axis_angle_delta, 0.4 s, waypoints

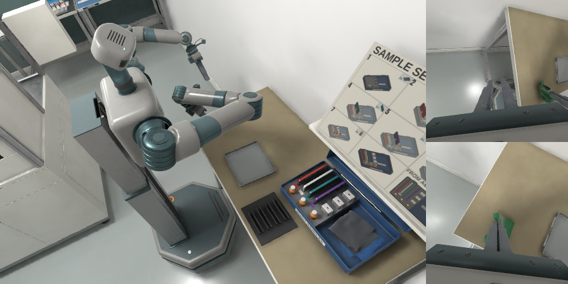R 333 173 90, 36 9 -93, 33 -94 3, 2. L 461 470 117, 14 -42 -89, 0 -90 43, 23. Base. Camera 135 -803 1078, 12 63 -77, 90 -40 -18

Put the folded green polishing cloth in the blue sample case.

right position: 7.9 -6.6 8.9; rotation: -0.02 -0.02 -1.00 10.5; gripper: 0.2
left position: 0.0 0.0 0.0
